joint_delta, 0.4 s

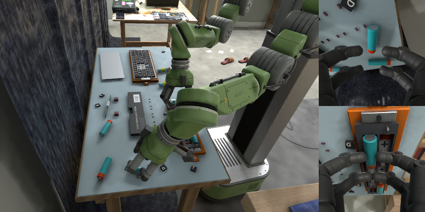R joints -37 20 28 58 51 -115 -96, 501 188 36, 3 31 -95, -99 11 0, 13, tips 18 -15 131, 18 13 131, -18 8 131, -18 -8 131. L joints 26 35 18 46 55 -101 -115, 686 385 46, 40 -25 -88, 52 86 -1, 27, tips 18 22 131, 18 -21 131, -18 -21 131, -18 21 131. Torso joints 698. Base. Camera 752 719 522, -25 -73 -63, -96 27 7

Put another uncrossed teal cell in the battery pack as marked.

R483539511450488424553487t500510496i500488494m500489494r500511494 L500499501501500500500499t500500500i500500500m500501500r500500500 B500500500
